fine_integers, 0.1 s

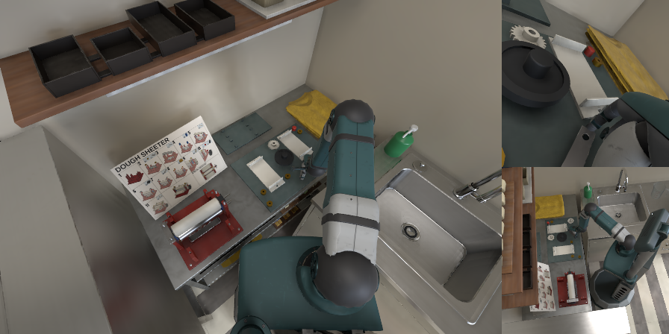R 584 -88 28, 1 4 -100, 97 -25 0, 59, tips 15 -4 124, 15 96 125, 6 45 63. Base. Camera 9 174 971, 53 1 -85, 1 -100 0
58362,-8751,2778,-24627,-19081,-490,5946,1507,-407,12398,1492,9606,12503,611,4472,6300,0,0,0

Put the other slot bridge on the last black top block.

58157,-7852,5567,-24458,-19293,-486,4425,1520,561,12523,1527,8647,12619,613,4477,6296,2,0,0
